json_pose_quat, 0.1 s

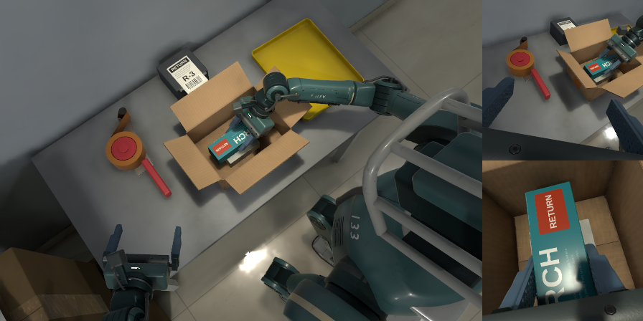R 483 -63 815, 16 60 -78, 97 -25 1, 52. L 433 287 1075, 50 -66 -56, -81 -59 -4, 110. Base. Camera 204 263 1906, 20 -25 -95, -79 -61 -1
{"right": {"position": [0.483, -0.063, 0.815], "rotation": [0.199, -0.747, -0.578, -0.262], "gripper": 0.052}, "left": {"position": [0.433, 0.287, 1.075], "rotation": [0.199, 0.782, -0.408, 0.427], "gripper": 0.110}, "base": [0.000, 0.000, 0.000]}

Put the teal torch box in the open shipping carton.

{"right": {"position": [0.483, -0.063, 0.813], "rotation": [0.198, -0.747, -0.578, -0.263], "gripper": 0.067}}
